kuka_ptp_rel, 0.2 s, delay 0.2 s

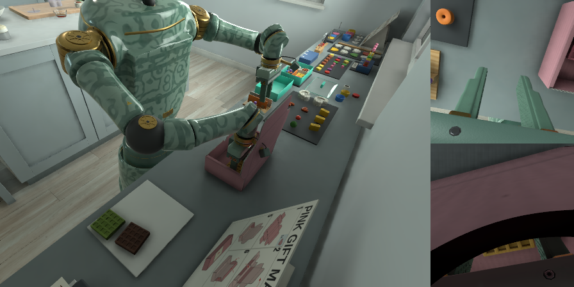R joints 87 15 -88 84 108 -103 102, 525 -36 802, 0 1 -100, -2 -100 -1, 57. L joints 79 48 -56 119 133 -140 118, 469 220 941, 10 -1 -100, 0 -100 1, 35. Torso joints 241. Base. Camera 732 -547 1389, -38 63 -67, 81 58 8

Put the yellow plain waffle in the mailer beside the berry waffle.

R: PTP_REL {A1 0.01, A2 0.03, A3 -0.01, A4 0.07, A5 0.00, A6 0.00, A7 0.05}
R: GRIP(56.8)
L: PTP_REL {A1 0.03, A2 0.02, A3 -0.01, A4 0.05, A5 0.02, A6 0.00, A7 0.05}
